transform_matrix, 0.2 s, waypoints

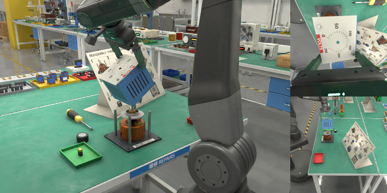R 370 -308 290, -18 -52 -84, 85 -51 14, 108. Base. Camera 86 553 469, 25 -91 -32, -96 -26 1
matrix: 0.496 0.850 -0.177 0.370 0.687 -0.509 -0.518 -0.308 -0.530 0.136 -0.837 0.290; gripper: 0.108
base: 0.000 0.000 0.000

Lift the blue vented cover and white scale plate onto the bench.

matrix: 0.494 0.852 -0.174 0.359 0.689 -0.506 -0.519 -0.358 -0.530 0.136 -0.837 0.291; gripper: 0.101
